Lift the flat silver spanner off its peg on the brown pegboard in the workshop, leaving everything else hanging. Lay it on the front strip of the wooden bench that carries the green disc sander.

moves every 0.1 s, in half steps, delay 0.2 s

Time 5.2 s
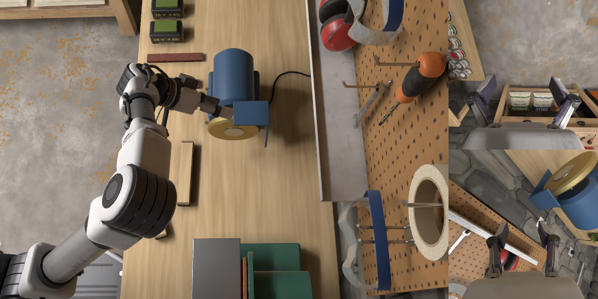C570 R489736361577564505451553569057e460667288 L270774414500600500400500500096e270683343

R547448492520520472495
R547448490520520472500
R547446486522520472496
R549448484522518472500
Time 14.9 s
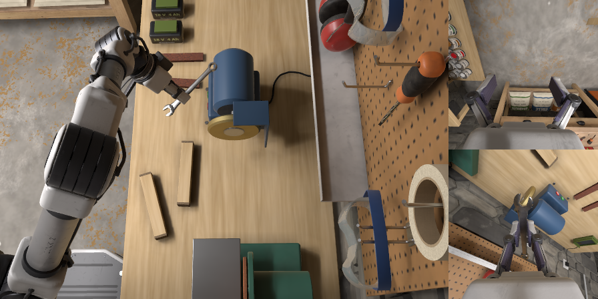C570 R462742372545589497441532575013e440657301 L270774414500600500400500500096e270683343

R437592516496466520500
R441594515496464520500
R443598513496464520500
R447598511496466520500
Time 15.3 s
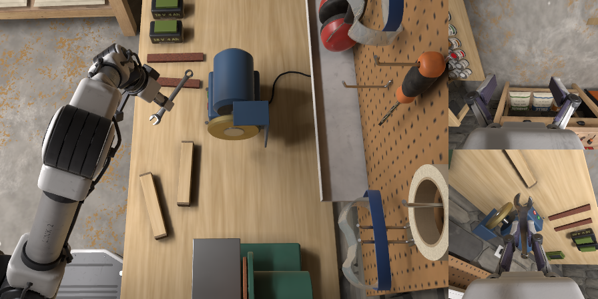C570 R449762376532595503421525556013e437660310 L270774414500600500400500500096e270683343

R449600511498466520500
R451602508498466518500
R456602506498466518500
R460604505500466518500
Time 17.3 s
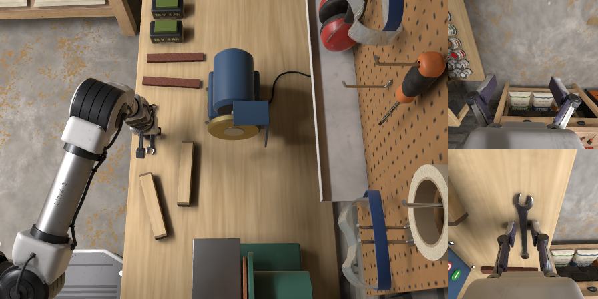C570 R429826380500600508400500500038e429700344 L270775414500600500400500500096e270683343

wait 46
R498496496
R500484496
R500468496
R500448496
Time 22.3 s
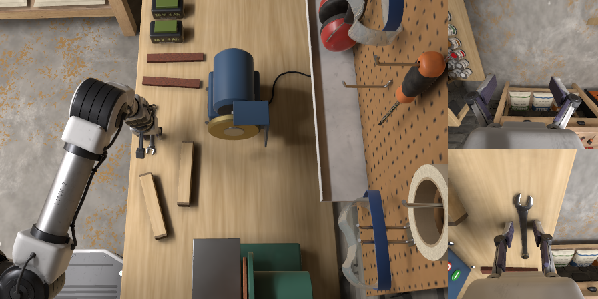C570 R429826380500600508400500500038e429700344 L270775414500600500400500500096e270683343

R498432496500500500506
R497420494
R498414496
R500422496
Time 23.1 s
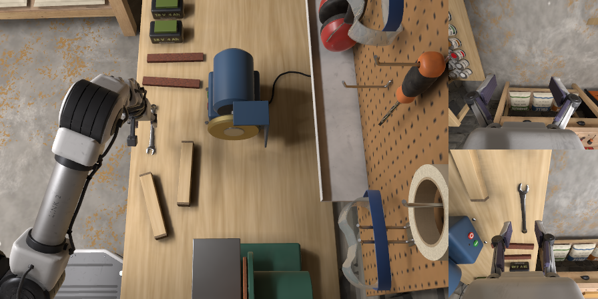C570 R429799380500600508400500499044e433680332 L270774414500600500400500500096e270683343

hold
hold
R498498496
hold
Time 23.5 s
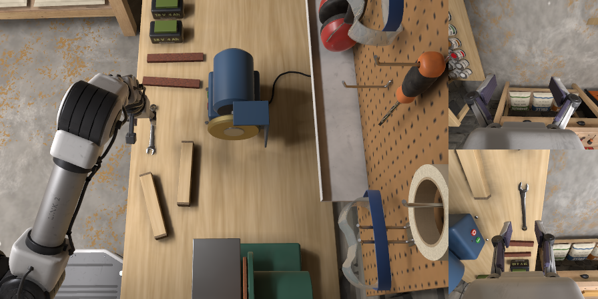C570 R429797380500600507400500499044e433677330 L270774414500600500400500500096e270683343

hold
hold
hold
hold
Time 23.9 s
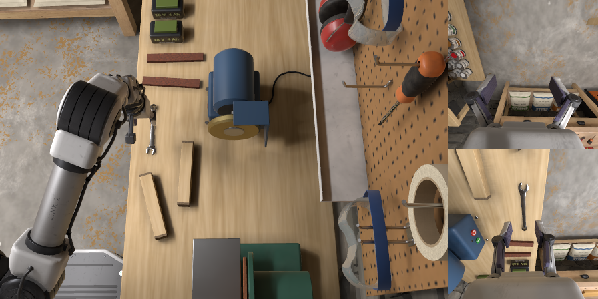C570 R429797380500600507400500499044e433677330 L270774414500600500400500500096e270683343

hold
hold
hold
hold
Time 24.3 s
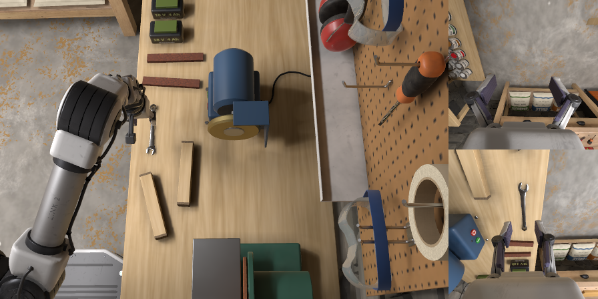C570 R429797380500600507400500499044e433677330 L270774414500600500400500500096e270683343

done
